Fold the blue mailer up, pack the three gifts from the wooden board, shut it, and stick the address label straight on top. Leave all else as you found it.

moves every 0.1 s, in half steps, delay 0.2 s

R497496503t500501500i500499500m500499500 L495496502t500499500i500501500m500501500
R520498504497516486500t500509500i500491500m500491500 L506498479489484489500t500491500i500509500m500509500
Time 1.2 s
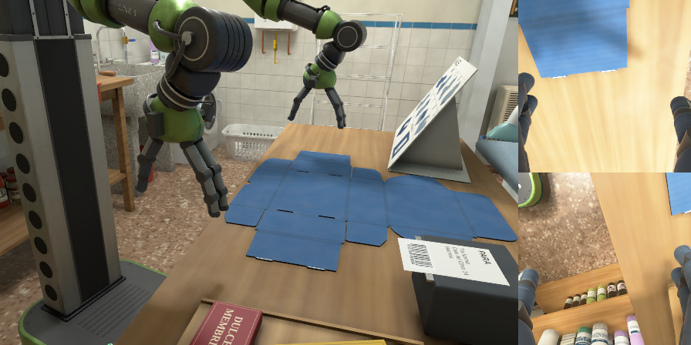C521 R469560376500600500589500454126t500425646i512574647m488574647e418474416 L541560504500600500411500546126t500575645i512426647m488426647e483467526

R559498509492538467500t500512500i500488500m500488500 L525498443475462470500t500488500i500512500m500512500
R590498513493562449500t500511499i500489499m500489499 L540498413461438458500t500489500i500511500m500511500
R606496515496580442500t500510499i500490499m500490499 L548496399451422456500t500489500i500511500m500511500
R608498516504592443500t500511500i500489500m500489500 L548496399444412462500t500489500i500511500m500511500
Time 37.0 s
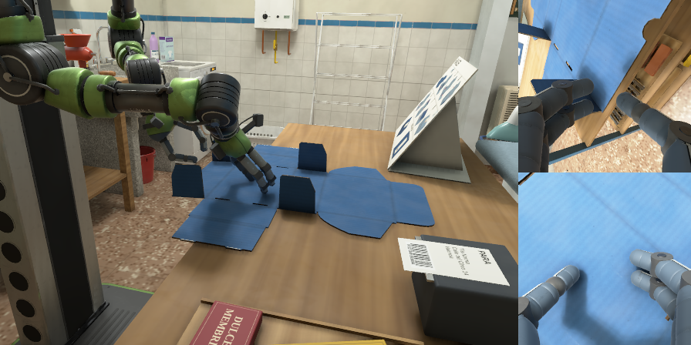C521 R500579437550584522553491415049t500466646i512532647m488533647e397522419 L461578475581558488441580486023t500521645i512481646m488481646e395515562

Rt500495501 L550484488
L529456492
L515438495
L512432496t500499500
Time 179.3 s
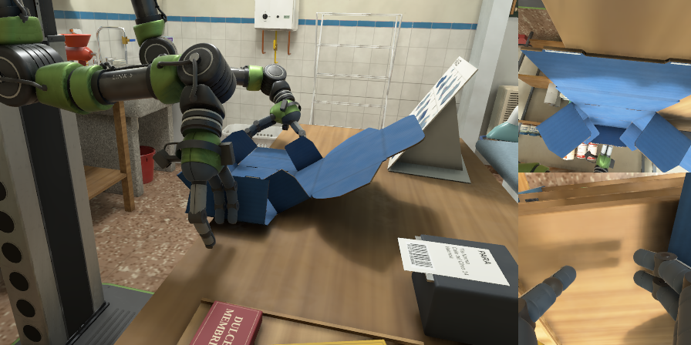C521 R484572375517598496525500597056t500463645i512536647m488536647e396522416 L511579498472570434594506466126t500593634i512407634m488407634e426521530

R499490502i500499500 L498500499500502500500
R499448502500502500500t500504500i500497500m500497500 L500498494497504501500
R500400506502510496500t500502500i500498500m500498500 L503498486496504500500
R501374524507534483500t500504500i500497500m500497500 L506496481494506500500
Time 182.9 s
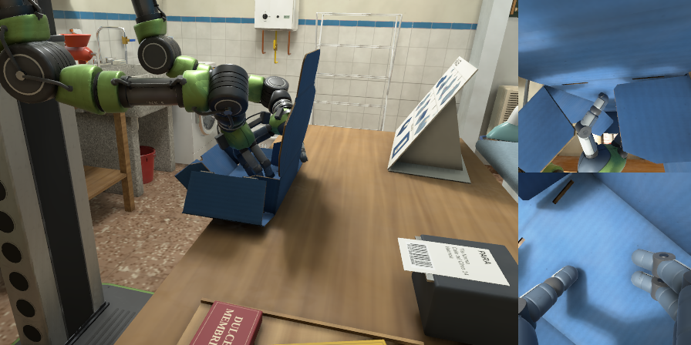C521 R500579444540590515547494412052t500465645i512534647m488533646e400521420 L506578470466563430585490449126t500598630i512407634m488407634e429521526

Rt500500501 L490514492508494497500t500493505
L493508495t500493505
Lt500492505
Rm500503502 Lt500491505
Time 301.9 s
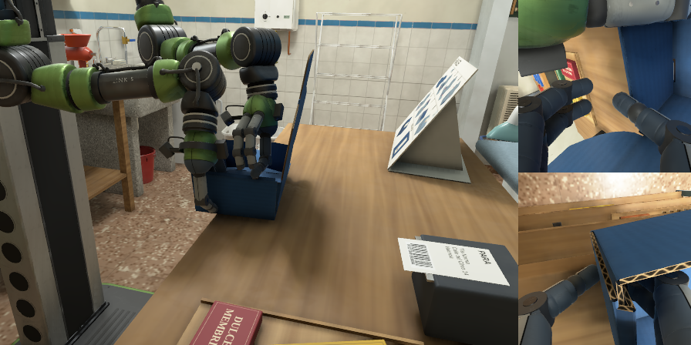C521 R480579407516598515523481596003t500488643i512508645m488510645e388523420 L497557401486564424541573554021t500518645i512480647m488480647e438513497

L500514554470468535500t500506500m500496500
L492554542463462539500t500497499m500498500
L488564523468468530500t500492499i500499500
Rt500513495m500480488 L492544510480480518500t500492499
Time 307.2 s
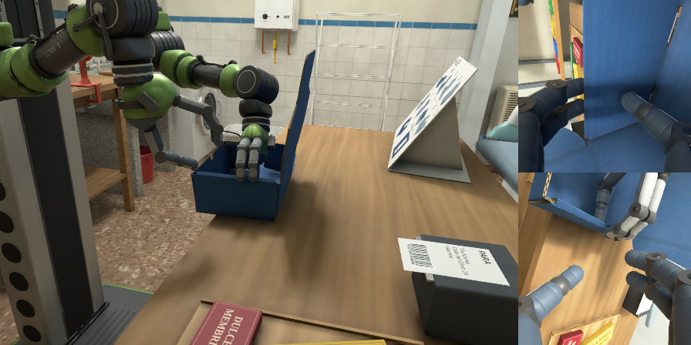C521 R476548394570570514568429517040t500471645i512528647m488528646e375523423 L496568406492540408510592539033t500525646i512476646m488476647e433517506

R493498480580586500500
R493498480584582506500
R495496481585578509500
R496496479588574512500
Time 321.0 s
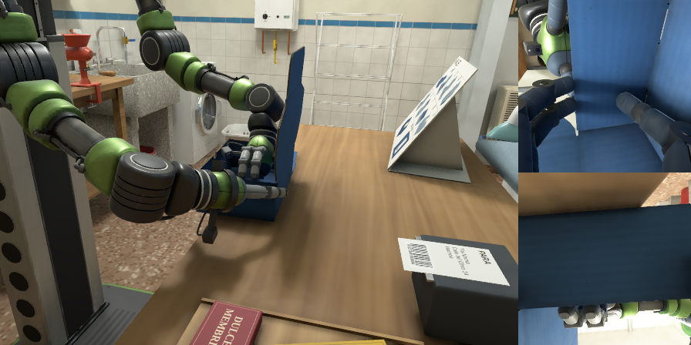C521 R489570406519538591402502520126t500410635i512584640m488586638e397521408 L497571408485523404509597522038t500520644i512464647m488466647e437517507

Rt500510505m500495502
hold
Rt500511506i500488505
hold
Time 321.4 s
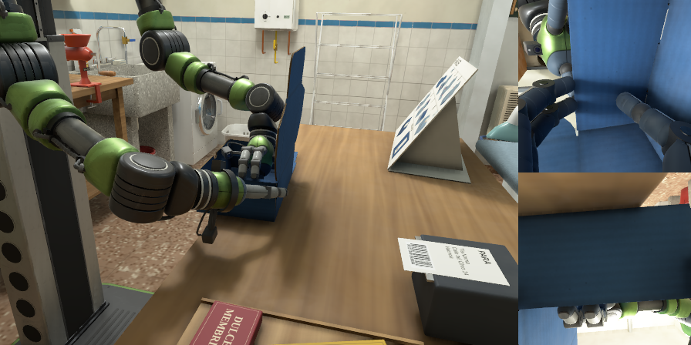C521 R489570406519538591402501520126t500409635i512583641m488586639e397521408 L497571408485523404509597522038t500520644i512464647m488466647e437517507

hold
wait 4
L494518500511500500500
L495520502515500500500
L495522502518500499500
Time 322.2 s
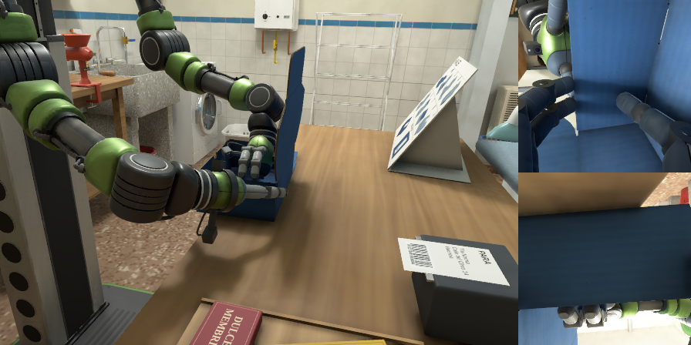C521 R489570406519538591402501520126t500410635i512583641m488585638e397521408 L497571408485523404509597522038t500520644i512464647m488466647e437517507

L495522502519500497500m500514498
L493522501516500498500
L494522500
hold
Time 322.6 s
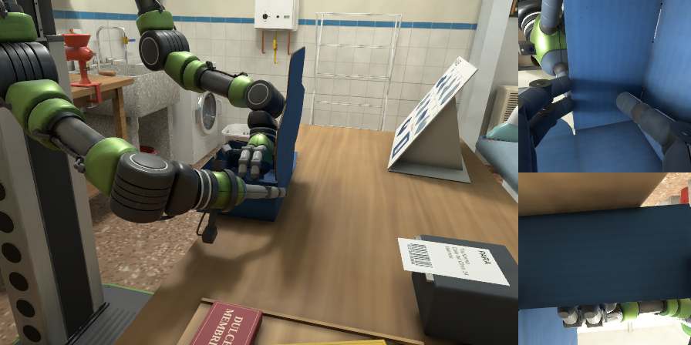C521 R489570406519538591402501520126t500410635i512583641m488585638e397521408 L497571409486529405511595528041t500520644i512461647m488463648e437517507

hold
hold
Rt500512507i500489505m500497502
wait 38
L493506497
L493490497
L493472497
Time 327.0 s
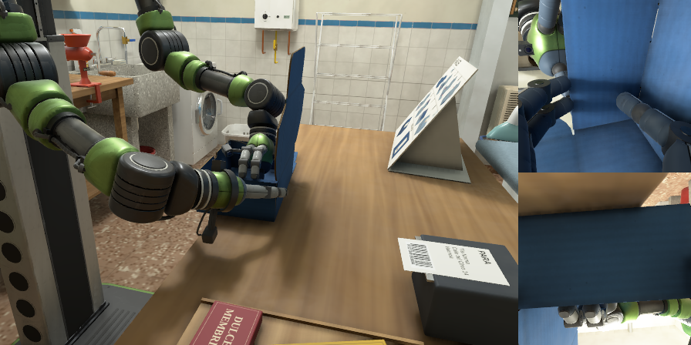C521 R489570406519538591402501520126t500410635i512584641m488586638e397521408 L497572409486530406511595529042t500520644i512460647m488462647e436517507

L494464498
L496470500
Rt500511506i500487506 Lt500505501i500502500m500501500
Li500499501m500498501
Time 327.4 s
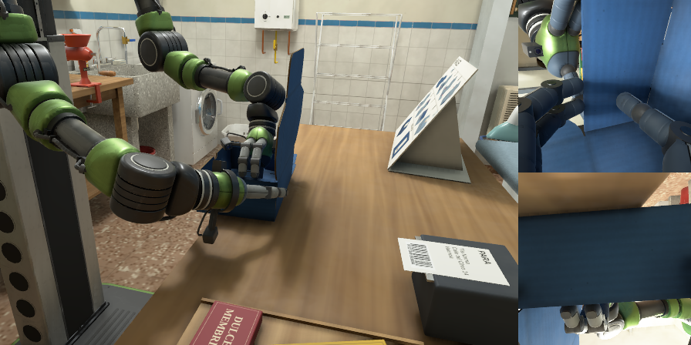C521 R490570406519537591402501520126t500411636i512584641m488586638e397521408 L497568409485532407510594531029t500520644i512474646m488475646e435517507

Lt500504501m500498501
Rt500510505i500487506m500496503 Lt500502501
R499498502
R499500502i500486505m500495502 L499500502t500501501
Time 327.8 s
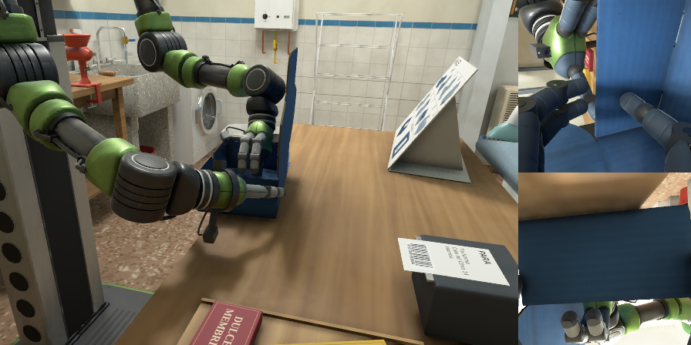C521 R489570406518538591402501519126t500413638i512583641m488585639e397521408 L496565409485533407510594532031t500524645i512476646m488476646e435517507

Rt500511505i500486505m500495502 L502502501499500502500
hold
Lt500501500
hold
hold
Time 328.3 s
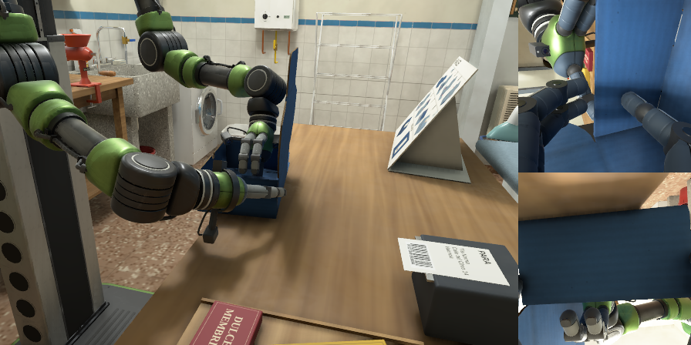C521 R489570406518538591402501519126t500413638i512582642m488584639e397521408 L497566409485533407510594532032t500525646i512476647m488476647e435517507

Rt500506503i500492503m500498501
Rt500501500i500499500m500499500
Rt500499499i500501499m500501499
R499500502t500497498i500503498m500503498
Rt500496498i500504498m500504498
Rt500492495i500511493m500508496 Lt500499500
Ri500511493m500508496
Rm500506496
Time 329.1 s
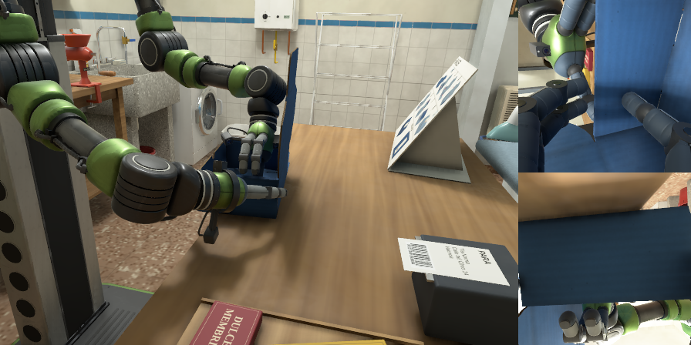C521 R490571406518538591402501519126t500410635i512585639m488587638e397521408 L497566409485533407510594532033t500526646i512476647m488476647e435517507

Rm500504497
Rt500499499
R497494490 L499494508
R493484465 L500484517
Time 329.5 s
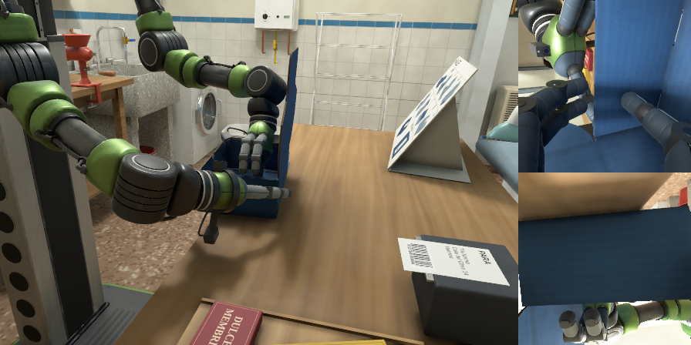C521 R490571406518538591402501519126t500404631i512596633m488595633e397521408 L497566409485533407510594532032t500525646i512476647m488476647e435517507

R482468443496498494500t500508506i500492505m500492506 L501470535504500500500
R471452434487494479500t500513509i500488508m500488508 L500454558513498499500
R464440444475486462500i500488508 L498440573529494499500
R464438466462478446500t500512508i500488508m500489507 L496434583547488495500
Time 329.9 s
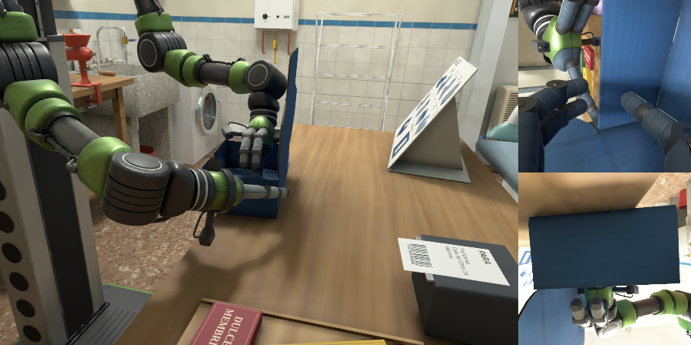C521 R488567399518538590402504518126t500408634i512592635m488592635e398521406 L497563412485535407510594534032t500525646i512476647m488476647e434518508

R471440491454470434500t500511506i500488507m500488507 L501440589563482493500
R479444513451464430500t500511505i500488506m500488506 L505454595571476490500
R486448529448460431500t500511502i500488503m500488503 L510472597569474485500
R492452542447458433500t500512501i500489501m500489501 L513488600562474476500
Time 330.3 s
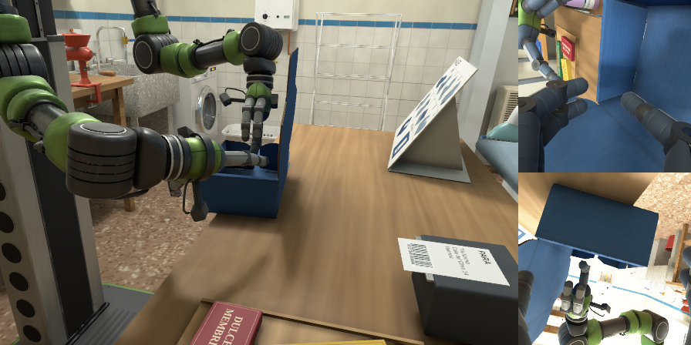C521 R482557394522553582408538500126t500423644i512578645m488578644e394521408 L497553427494560421509580560032t500525646i512476647m488476647e430519512

R495458550448456436500t500512500i500488500m500488500 L515500601557476467500
R501464556447452439500t500511500i500489500m500488500 L514506603555478460500
R506474561445448443500t500511500i500488500m500488500 L516510593552480463500
R511482563445446445500t500511500i500488500m500488500 L517514576547480474500
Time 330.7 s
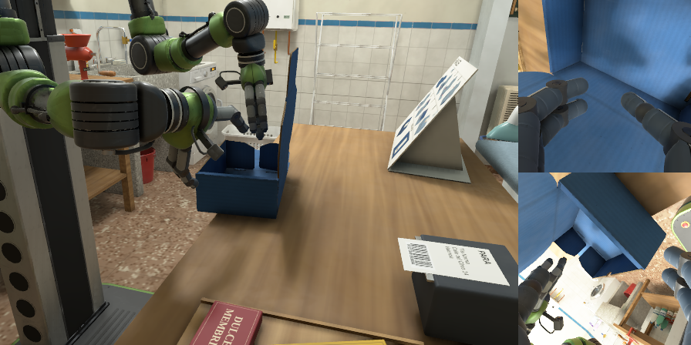C521 R481549400527568568434565461107t500438646i512562647m488562647e390522412 L501551445516584449507551586032t500525646i512476647m488476647e428520512

R516492563443444449500t500511500i500488500m500488500 L521520560540480486500
R519498560442442452500t500511500i500488500m500488500 L527528554529482497500
R519500560440440456500t500511500i500488500m500488500 L527528545518486503500
R519502560440440461500t500511500i500488500m500488500 L516520530
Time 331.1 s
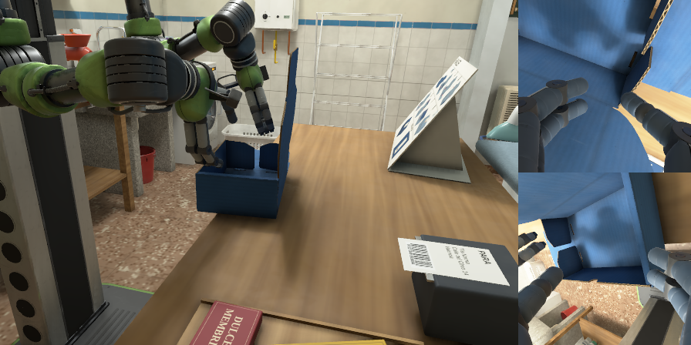C521 R484547411531580551476559423079t500451646i512548647m488548647e389523415 L504554459533591476502525597032t500525646i512476647m488476647e424521513

R518506561440440462500t500502500i500498500m500498500
R519512560436440465500t500511498i500492499m500492499 L498500504502500501500
R521528554440442471500t500502500i500499500m500499500
R528552544450448480500t500511498i500491499m500491499
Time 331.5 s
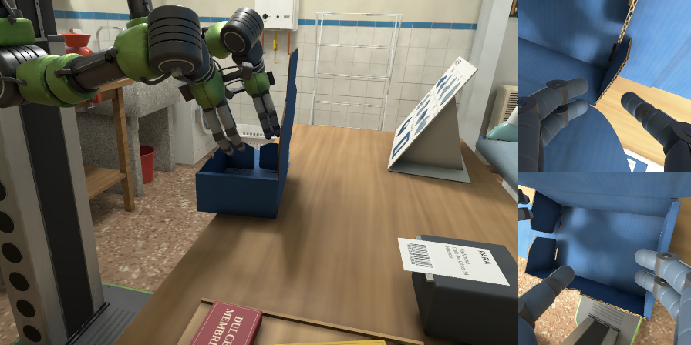C521 R488548421537588531519526405060t500461646i512538647m488538647e391522416 L508558464533593482497520598032t500525646i512476647m488476647e426520512

R524560531465462490500t500500501i500498500m500498500
R515542517482478497500t500506499i500495499m500495499
Rt500497501i500501501m500502501
Rm500502501
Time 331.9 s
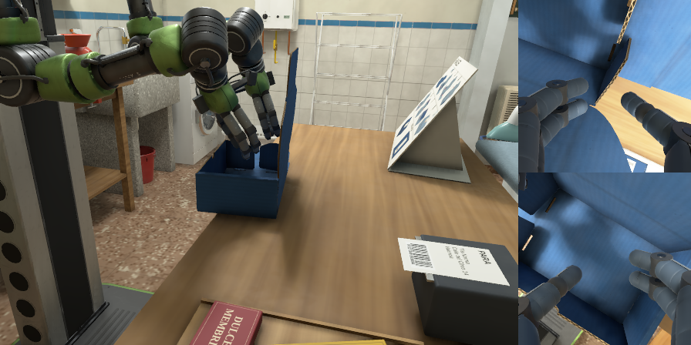C521 R492557427540590517547495412046t500468645i512532646m488532646e394522418 L508558464532593483497519598032t500525646i512476647m488476647e426520512

hold
R497498501i500501500
hold
hold
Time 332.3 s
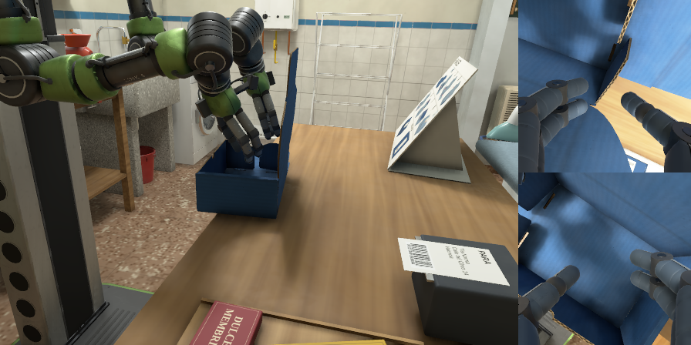C521 R493558428540590516549494413049t500466646i512533647m488533647e395522418 L507558464532593483497519598032t500525646i512476647m488476647e426520512

hold
hold
R498498499
hold
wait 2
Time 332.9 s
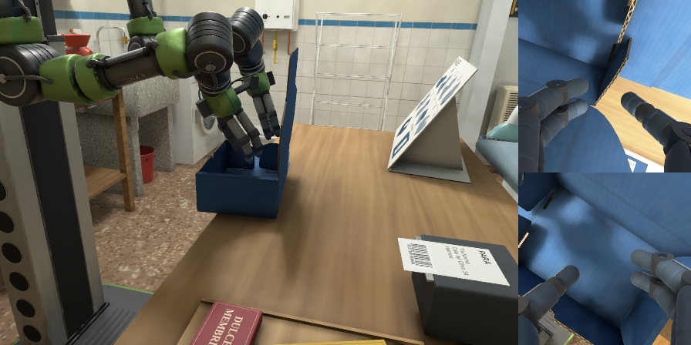C521 R493558428539590516549494413050t500466646i512533647m488533647e396522418 L508558464532593483497519598032t500525646i512476647m488476647e426520512

R498534499
R498568499498502499500 L497502501
R496592498 L493524495508502501500
R496592498 L487548488517504500500
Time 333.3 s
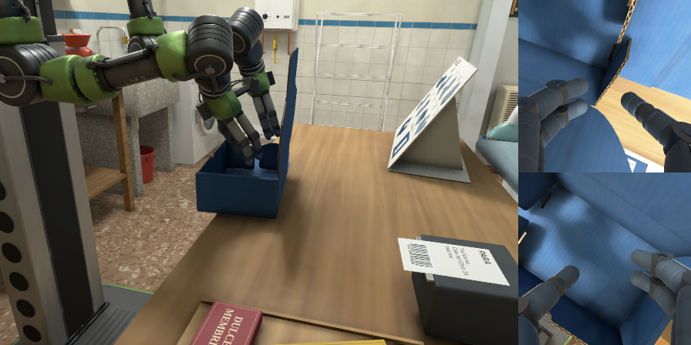C521 R493561427539590516549494413050t500466646i512533647m488533647e395522418 L508558464532593483497519598032t500525646i512476647m488476647e426520512

R496576498 L487562488517504500500
R496560498 L491560490
R498542499 L488540478
R497532501 L484518459
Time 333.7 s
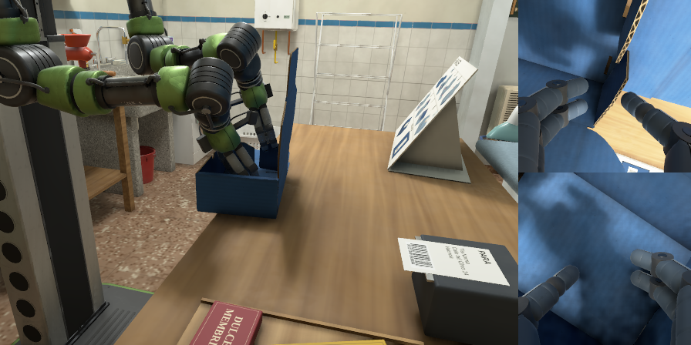C521 R493577427540591515549494413050t500466646i512533647m488533647e394522418 L506566462532594490499511599032t500525646i512476647m488476647e427520510

R497526501 L486504445
L496502442
L507502445
R498524499499500502500t500498501m500499501 L514500450
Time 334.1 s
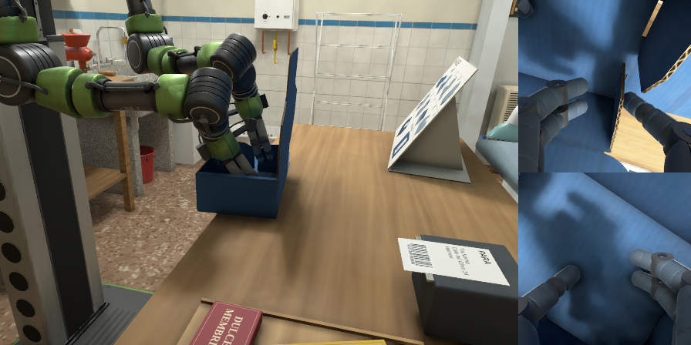C521 R493579427541590516548493413049t500467645i512533647m488534646e394522418 L504570455532594490499511599032t500525646i512476647m488476647e428519507

Rm500499501 L512500466499500502500
hold
Rm500499502 Lt500500499
L500498506
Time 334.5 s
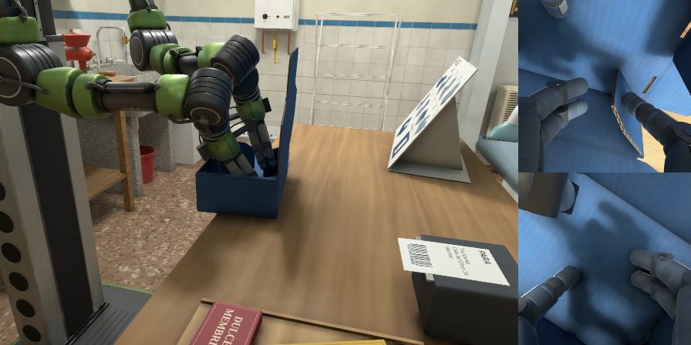C521 R493579427541590516549494413050t500466645i512533647m488533646e394522418 L505570447531594491499510599032t500525646i512476647m488476647e432516501

L494496526
L490492550
L494484567500500496500
Rt500499502m500500502 L503474568501498492500
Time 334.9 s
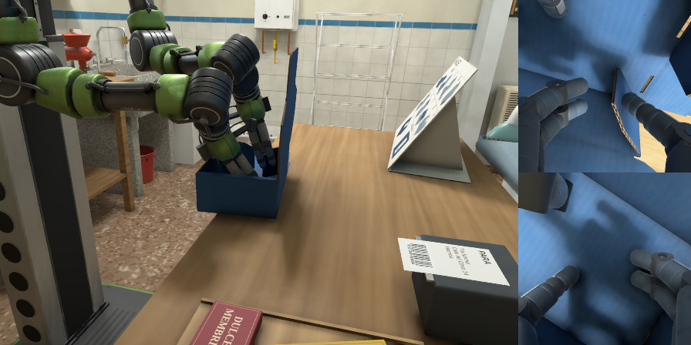C521 R493579427541590516549493413050t500466645i512533647m488533646e394522418 L505570450531594490499511599032t500525645i512476647m488476647e431517501

L511452558501498487500t500500501
L513436547498494484500
L502442548478476474500
L487462557457454467500t500504500i500496500m500496500
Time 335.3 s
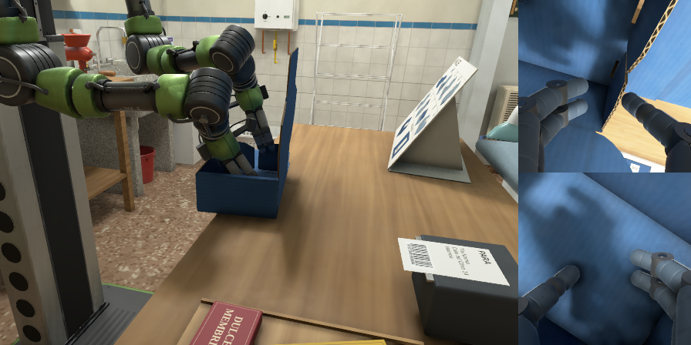C521 R493579427541590516549493413049t500467646i512533647m488533646e394522418 L505563461536593490499511599033t500525645i512476647m488476647e426520509

Rt500498501m500500502 L475476566444434468500t500513500i500487500m500487500
L473480567439424475500
L472484562441416487500
L472492558442414494500
